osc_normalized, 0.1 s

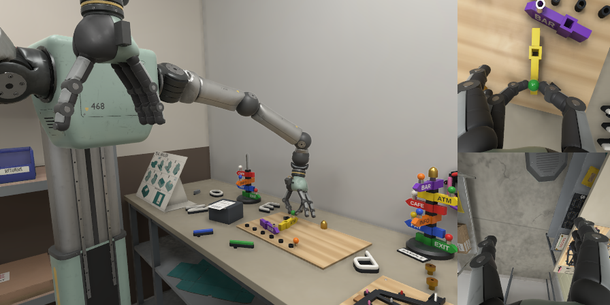R 444 -196 486, 0 0 -100, 0 100 0, 126, tips 0 -75 145, 23 74 147, 0 74 147, -23 74 147. L 314 664 62, 1 -33 -94, -99 11 -5, 13, tips 0 16 143, 23 -77 145, 0 -15 146, -23 -81 144. Base. Camera 880 -448 485, -63 77 -13, 78 63 -4

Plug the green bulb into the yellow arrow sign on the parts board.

[0.000, 0.002, 0.000, 0.000, 0.000, 0.000, -1.00, 0.000, 0.000, 0.000, 0.000, 0.000, 0.000, 0.000, 0.000, 0.000, 0.000, 0.000, 0.000, 0.000, 0.000, 0.000, 0.000, 0.000, 0.000, 1.00, 0.000, 0.057, 0.019, 0.000, 0.000, 0.000, 0.000, -0.088, 0.038, 0.000, 0.000, 0.000, 0.000, 0.000, 0.000]
